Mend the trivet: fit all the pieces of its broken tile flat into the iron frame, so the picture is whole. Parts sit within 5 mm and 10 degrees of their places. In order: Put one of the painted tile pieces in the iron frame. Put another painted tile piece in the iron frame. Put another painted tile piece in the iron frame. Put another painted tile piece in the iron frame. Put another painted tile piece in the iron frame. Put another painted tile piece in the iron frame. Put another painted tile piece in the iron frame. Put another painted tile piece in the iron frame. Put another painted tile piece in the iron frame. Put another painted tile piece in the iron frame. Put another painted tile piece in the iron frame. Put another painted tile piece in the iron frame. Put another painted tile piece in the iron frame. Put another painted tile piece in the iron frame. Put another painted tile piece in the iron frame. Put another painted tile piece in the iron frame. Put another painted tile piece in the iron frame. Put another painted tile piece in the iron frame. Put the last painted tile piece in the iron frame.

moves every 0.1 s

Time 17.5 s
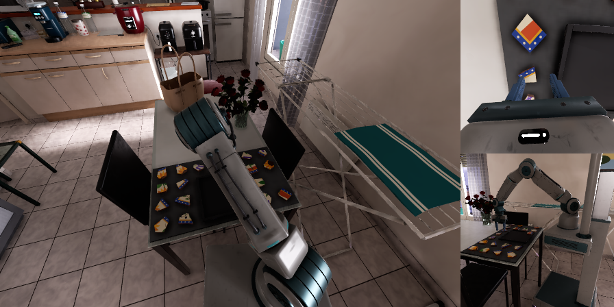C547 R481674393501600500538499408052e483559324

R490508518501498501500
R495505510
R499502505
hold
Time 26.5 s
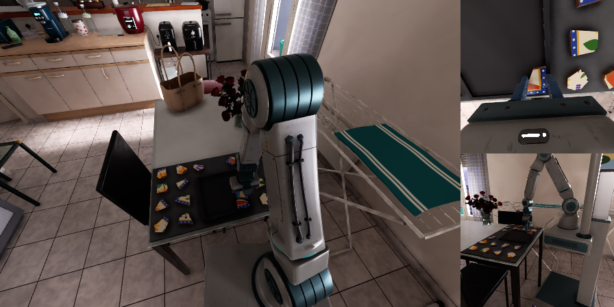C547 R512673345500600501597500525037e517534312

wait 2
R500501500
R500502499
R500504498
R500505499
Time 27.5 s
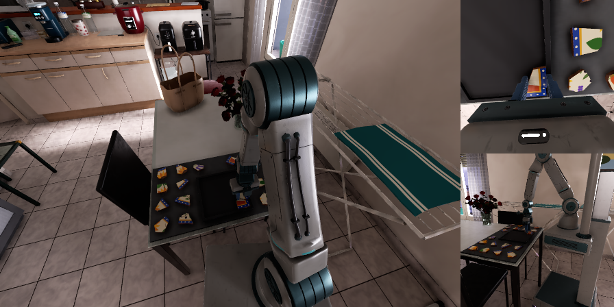C547 R513676344500600501597500524037e516535314

hold
R501501500
R500501500500500500510
R500501500500500500505
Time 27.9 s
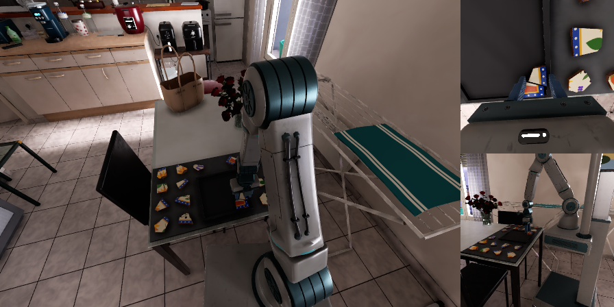C547 R513676345500600501597500524047e516535315

R500500500
hold
hold
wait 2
R500495500
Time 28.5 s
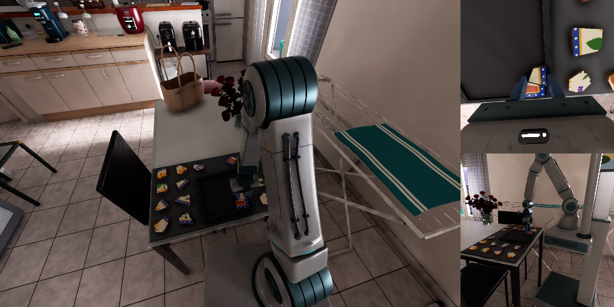C547 R513676345500600501597500524042e516535315

R501488500500499500500
R508482500500497500500
R518481502500493500512
R538487505499486500500
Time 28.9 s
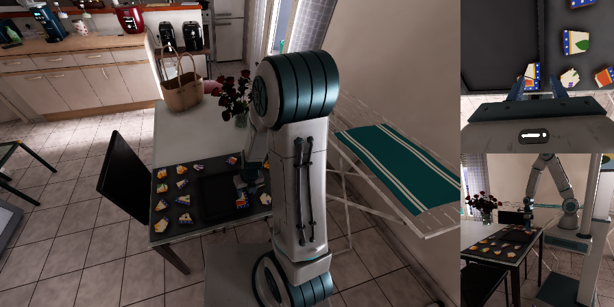C547 R516670345500600501596500529051e520532309

R555494508499480500500
R565499509500476500500
R565501509500476500500
R561506507500477499500
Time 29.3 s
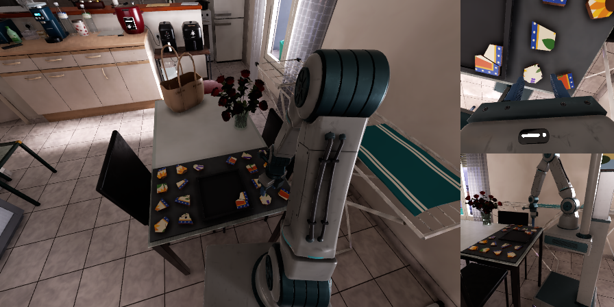C547 R543669348499600500580501560054e536531311

R554511507500480499500
R543513505500484499500
R531512504500488500500
R519510502500493500500
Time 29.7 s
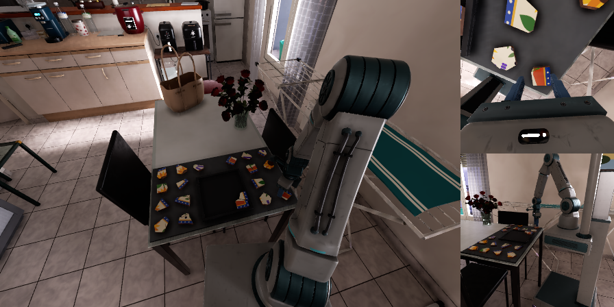C547 R558673350500600500566501575054e549535315

R511507502500496500500
R504504501
hold
hold
hold
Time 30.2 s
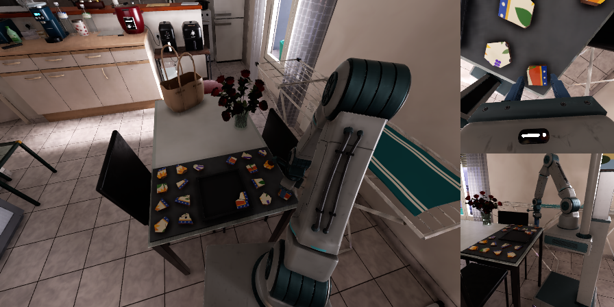C547 R561675350500600499564501577054e552537317

hold
R499506500
R499512500500501499500
R499514500
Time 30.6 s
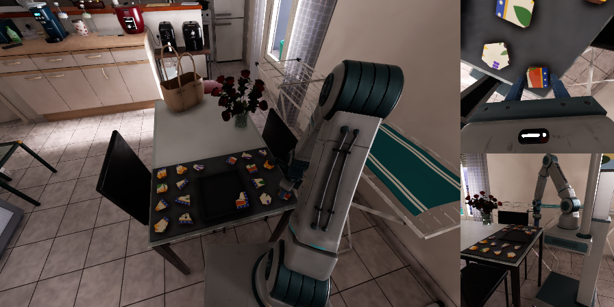C547 R560678350500600499564500577054e551538319

R499511500
R500507500
hold
hold
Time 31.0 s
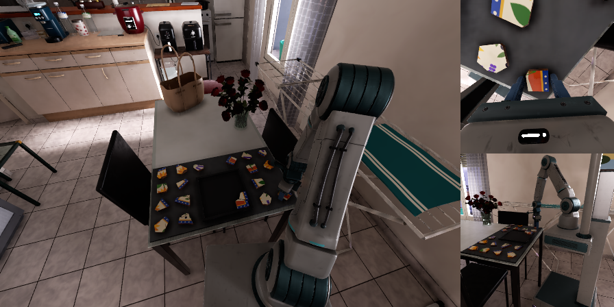C547 R560681351501600499564500576054e552540322

R500500500
R500500500500500500486
hold
hold
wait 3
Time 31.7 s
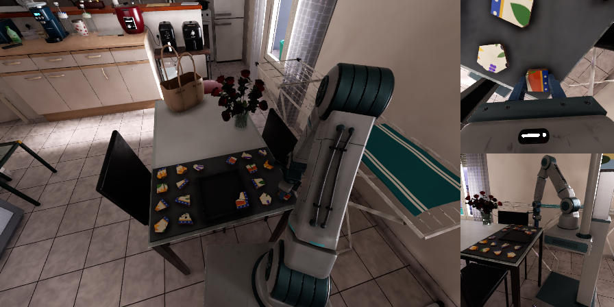C547 R560681351501600499564500576044e552540322

R500492500
R499484500500501500500e494489486
R493475498501507500500e486483479
R484472496500516501500e478481477
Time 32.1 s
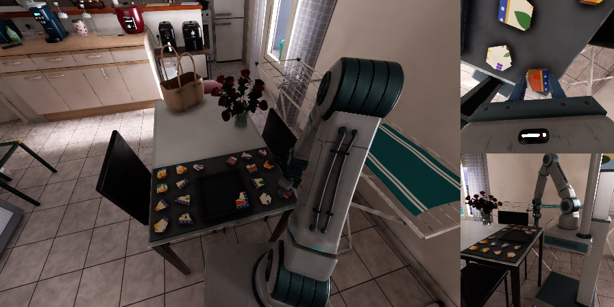C547 R559675350500600500567500574044e549537317

R473477493500527500500e471484480
R464487491500536500500e467489486
R458495489500543500500
R455498489500546501500
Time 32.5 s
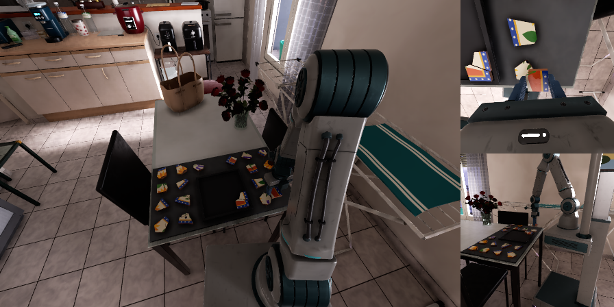C547 R544669346500600500596500527044e536531311

R454500488500547501500
R455500488500547500500
R455499489500547500500
R454500489500547500500
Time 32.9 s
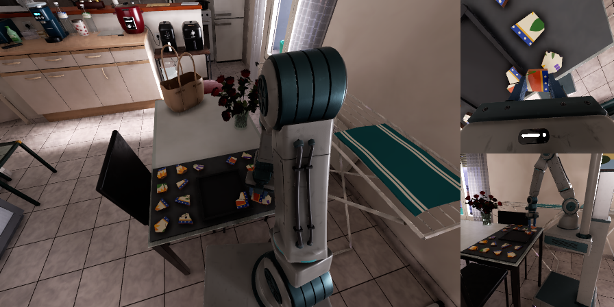C547 R525669342500600500593500462044e521530307

R454502488500547500500
R455504488501546500500
R458505489501543500500
R462506490500539501500
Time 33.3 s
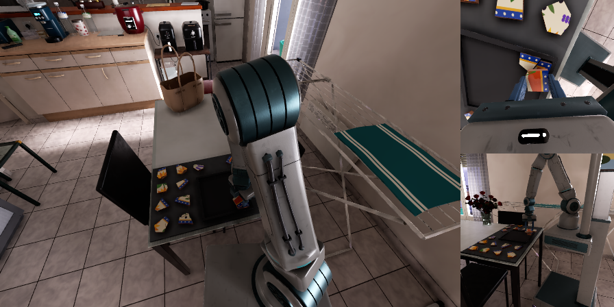C547 R508671337501600500553500415044e506532302

R470506492500531501500
R479505494500522500500
R487504496500513500500
R493503498500507500500
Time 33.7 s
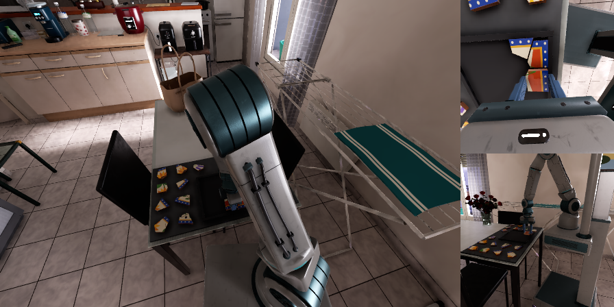C547 R500673335501600500527500404044e497534299

R497501500500503501500
R499500500
hold
hold
hold
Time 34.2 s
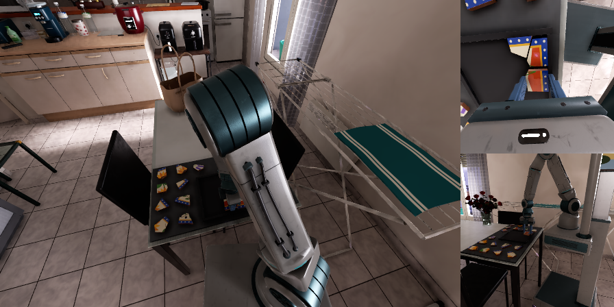C547 R499673335500600500525500403044e497534300

R501501500500501500500
R501503500
R500505499
R500506499
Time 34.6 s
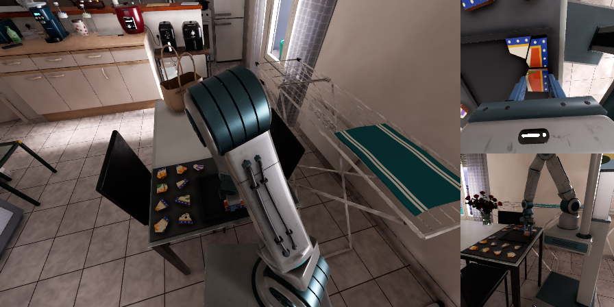C547 R499674335500600500524500403044e497535301

R500506500
R501506500
R502505499
R503504499
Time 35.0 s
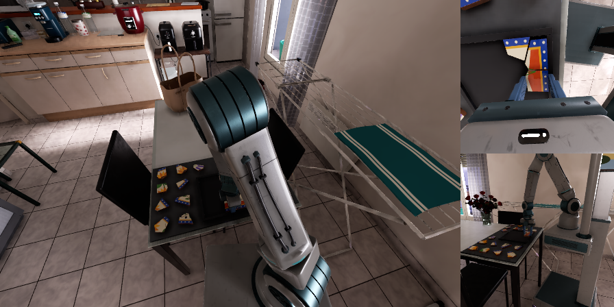C547 R500677335500600500524500403044e497536304

R502503499
hold
R500501500
R500501500500500500510
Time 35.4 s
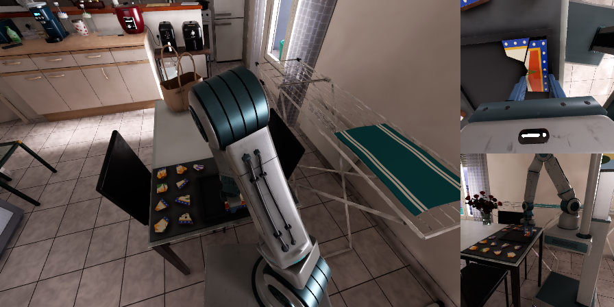C547 R500677335500600500524500403044e497536305

R500501500500500500505
hold
R500500500
hold
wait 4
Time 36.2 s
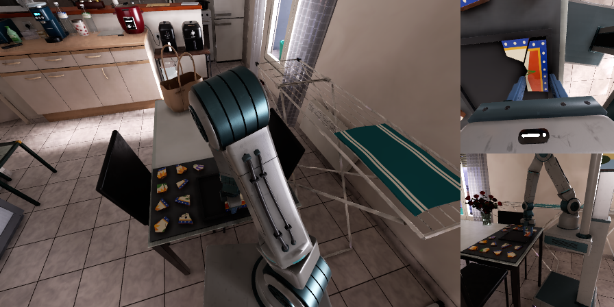C547 R500677335500600500524500403049e497536305

R500500500500500500491
hold
R500500500
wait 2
R501500500
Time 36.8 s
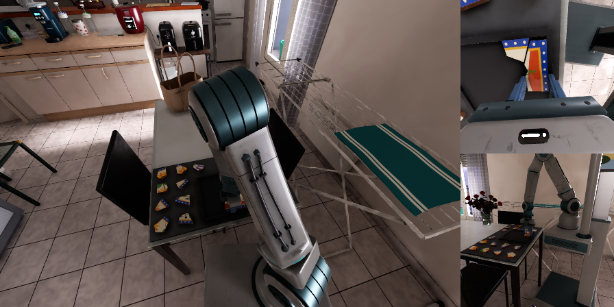C547 R500677335500600500524500403044e497536305

R502500501
hold
R502500501
hold
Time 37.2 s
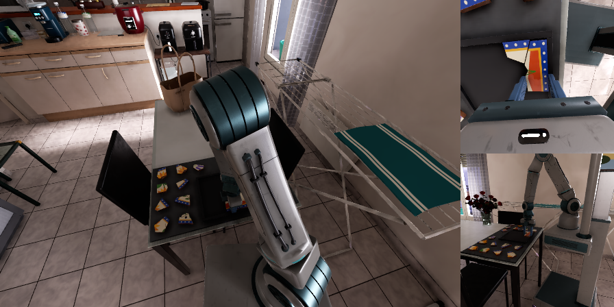C547 R501677335500600500524500403044e498536305

R501500500500500500510
R500500500500500500505
hold
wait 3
R500494500
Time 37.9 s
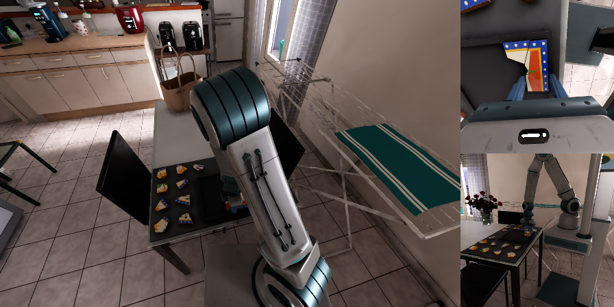C547 R501677335500600500524500403049e498537305

R500488501
R504482506
R509481516500501500507
R519487535500503500500
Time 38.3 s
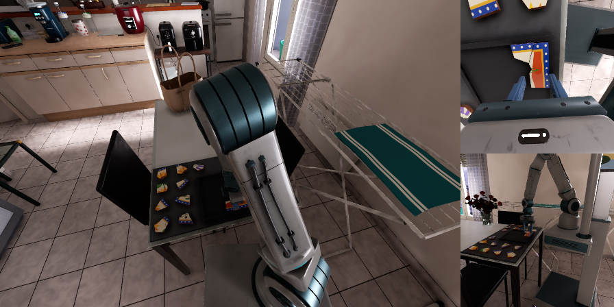C547 R502671338500600500524500403056e499534300

R528495550500505500500
R533500559500505500500
R534501560500505500500
R533500560500505500500
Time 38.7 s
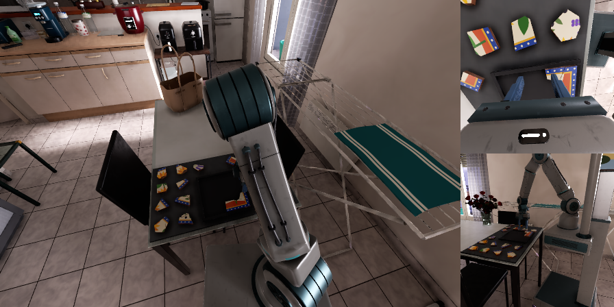C547 R514670360500600500517500401056e501539313

R533500560500505500500
R533500560501505500500
R533501559501505500500
R532503559501505500500
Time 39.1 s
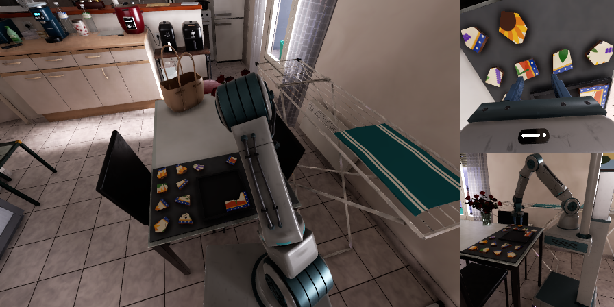C547 R528670384500600500510500400056e505549328

R532506558500505500500
R530508554500505500500
R527509549501504500500
R520509538501503500500
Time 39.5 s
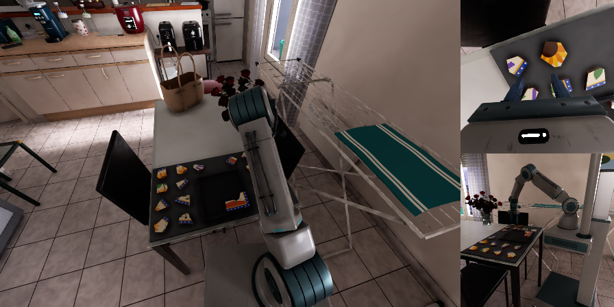C547 R540673406500600499503499400056e512562342

R515508528501502500500
R509505517501502500500
R505503509
hold
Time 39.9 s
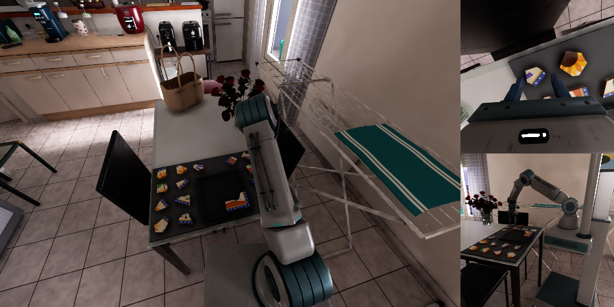C547 R545675414500600500501500400056e515569347

R500501501
hold
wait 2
R500506500e496505502
R500511500
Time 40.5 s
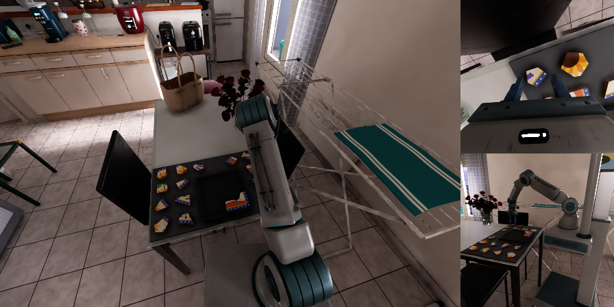C547 R545676415500600500501500400056e515570348

R500514500
R501511500
R500507500
hold
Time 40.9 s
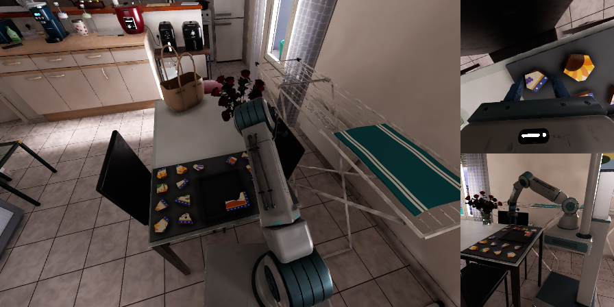C547 R545681415500600500501500400056e515573349

R500501500
R500500500500500500487
hold
R500500500
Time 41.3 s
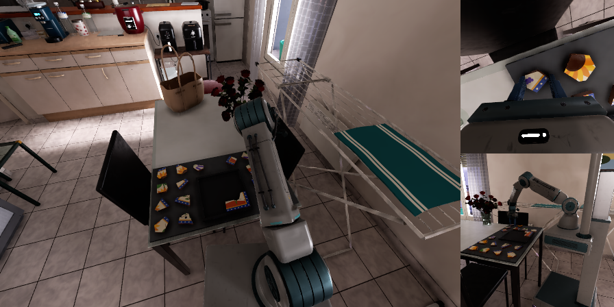C547 R545681415500600500501500400047e515573349

hold
R500500500500500500496
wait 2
R500492500
R500484499500499500500
R497475494500493500500
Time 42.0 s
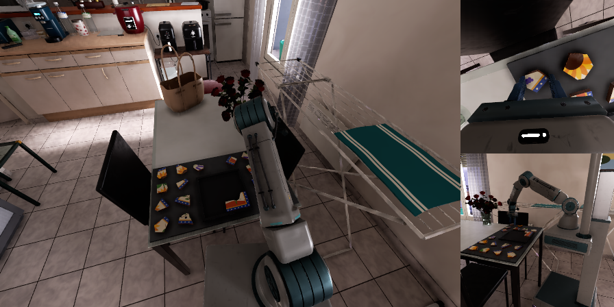C547 R545678415500600500501500400047e514571348

R493472488500484500500
R487478478500473500500
R482489471499463500500
R479497466499457500500
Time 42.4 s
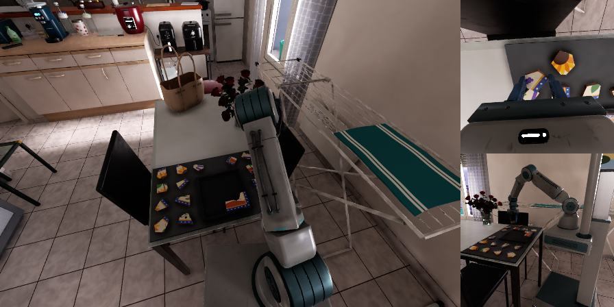C547 R540670407500600500535501406047e514560341

R478499464499455500500
R478499463500454500500
R478499463500453500500
R477499463500453500500
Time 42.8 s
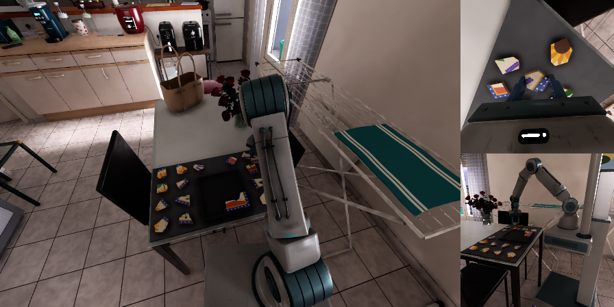C547 R531670392500600500585500447047e516549332

R477500463499454500500
R477500463499454500500
R478500464500454500500
R478502463500453500500
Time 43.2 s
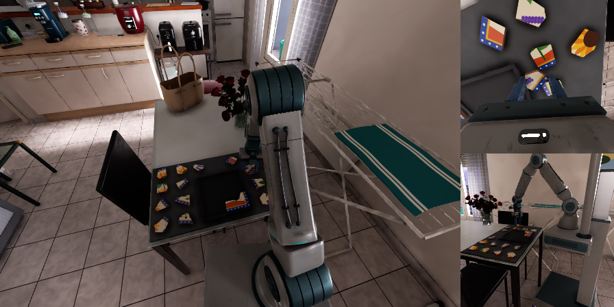C547 R522670377500600500599500510047e519542324

R478504463500454500500
R478506466499457500500
R481506470499462500500
R485506477500470500500
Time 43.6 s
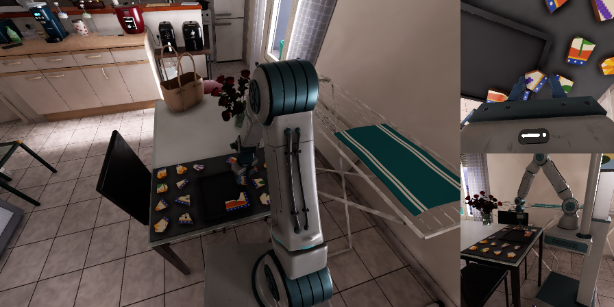C547 R513672363500600500575500566047e520538320

R489505483500478500500
R493503489500487500500
R497502494500493500500
R499501497
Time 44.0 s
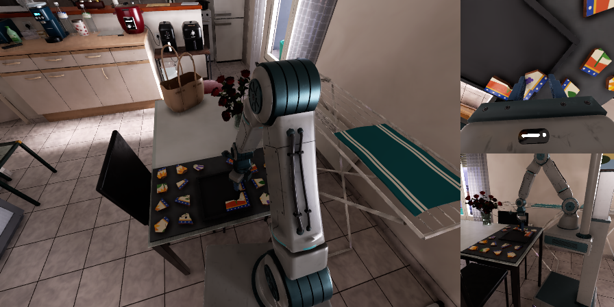C547 R510673358500600500559500581047e520537319

hold
hold
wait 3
R500501500500499500500
R500503500
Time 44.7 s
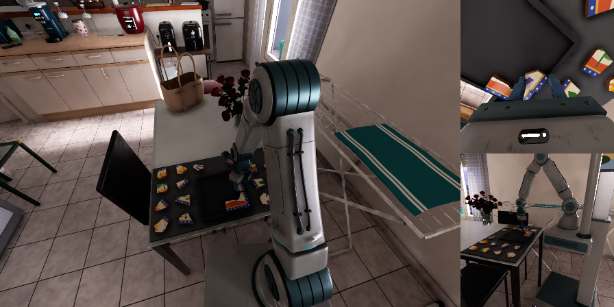C547 R510674358500600500558500581047e520537319

R500505500
R500505500
R501505500
R502504500
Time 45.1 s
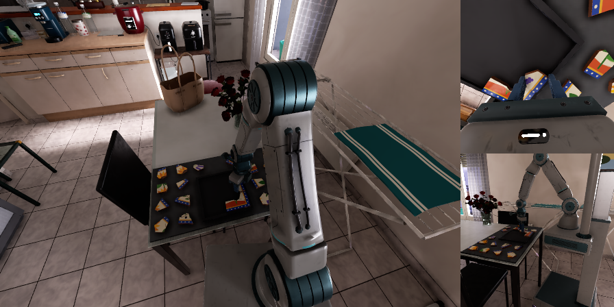C547 R510676358500600500558500582047e519539321

R502504500
R501504500
hold
R500502500
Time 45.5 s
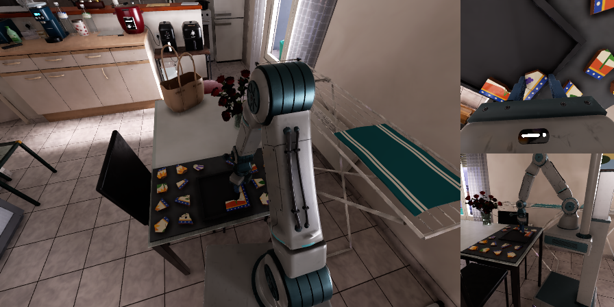C547 R510677358500600500558500582047e519540322

R500501500500500500510
R500500500500500500505
hold
hold
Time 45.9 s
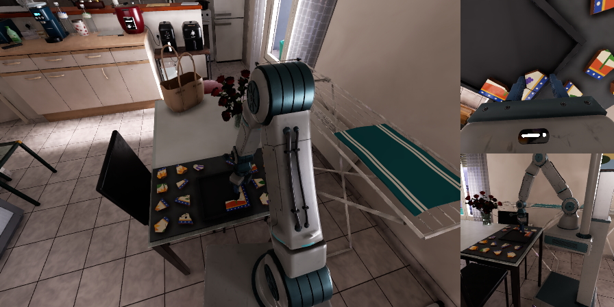C547 R510677358500600500558500582052e519540322

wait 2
R500495500
R500488501
R499482507
R496480517500499500506e500495492
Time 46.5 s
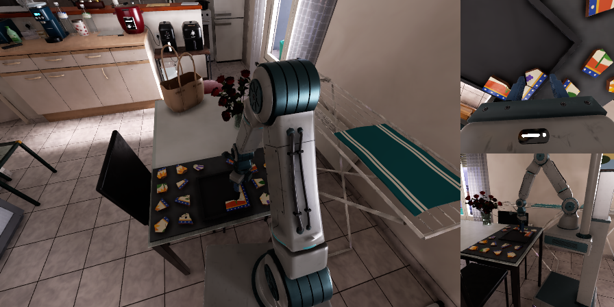C547 R510673359500600500558500582052e520538319

R492487535500497500500e497505506
R488495550500496500500e495515520
R487501559500496500500e495523529
R487501559500496500500e495526530
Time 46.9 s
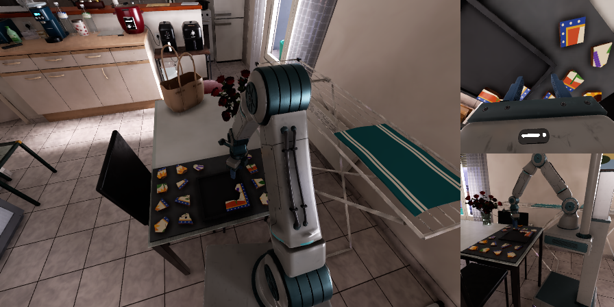C547 R506670377500600500554500584058e519542325

R487504555500496500500e495528529
R489508549500496501500e495528528
R491511538e496526524
R494510528501498500500
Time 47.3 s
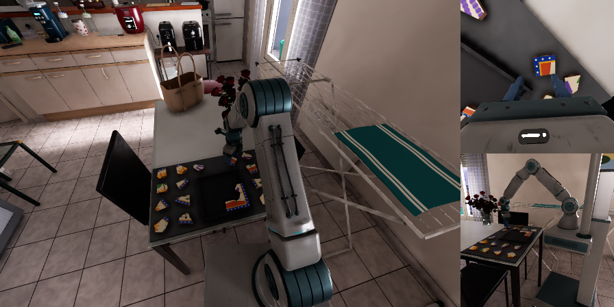C547 R502672395500600499550501587058e517553336

R496508517
R498506510
hold
R500501501
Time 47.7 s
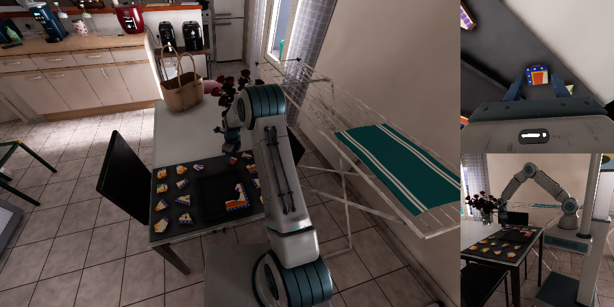C547 R500675402500600500548500587058e516558340

hold
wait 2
R500506500
R500512500
R500514500
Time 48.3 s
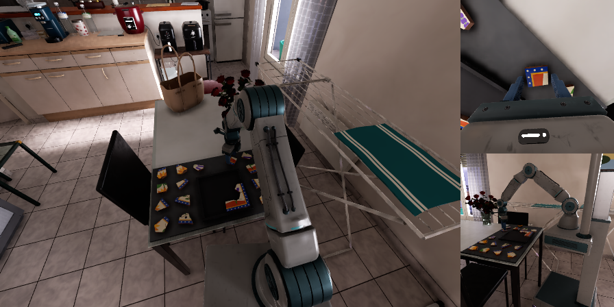C547 R500677402500600500549500587058e516559341

R500511500
R500507500
hold
hold
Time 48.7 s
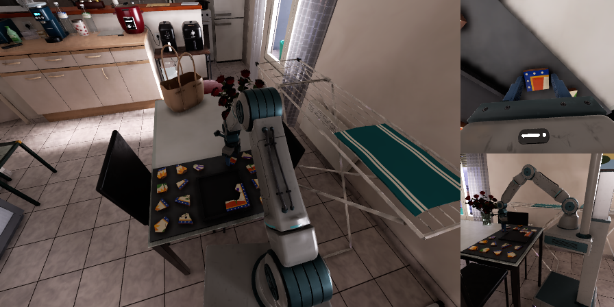C547 R500681402500600500549500587058e515561342

R500500499500500500487
hold
R500500500
hold
R500500500500500500495
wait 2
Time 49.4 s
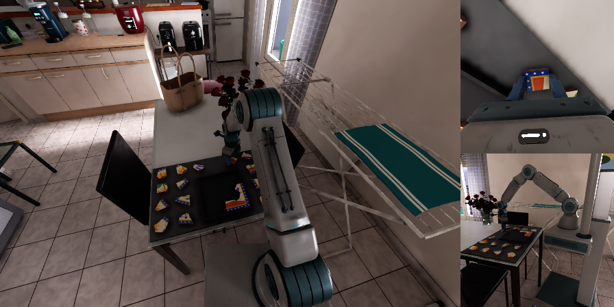C547 R500681402500600500549500587048e515561342

R500492500
R500484499500499500500
R498475493500497500500
R495472483500495500500
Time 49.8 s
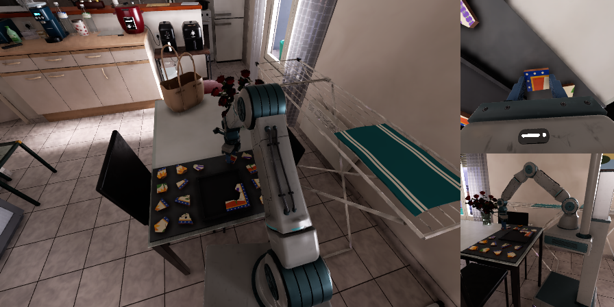C547 R500674400500600500546500589048e516557339

R488478464500490500500
R482488447499485500500
R479497438499482500500
R479499436500481500500
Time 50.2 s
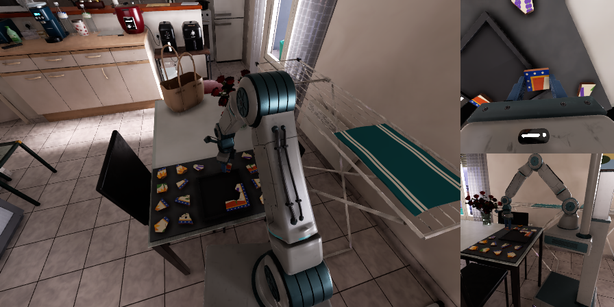C547 R493670379500600500527500596048e515546328

R480500436500481500500
R479499436499482500500
R479501437499482500500
R480502437499482500500
